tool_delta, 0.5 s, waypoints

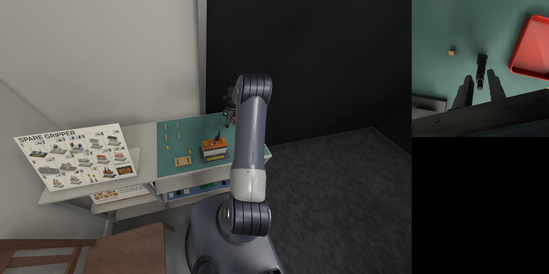R 163 655 646, 0 100 0, 73 0 68, 27. Base. Head -13 52. Camera 733, 1 79 62, 100 -1 0

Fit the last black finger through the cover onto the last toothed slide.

R500500500500500501473 B500500500
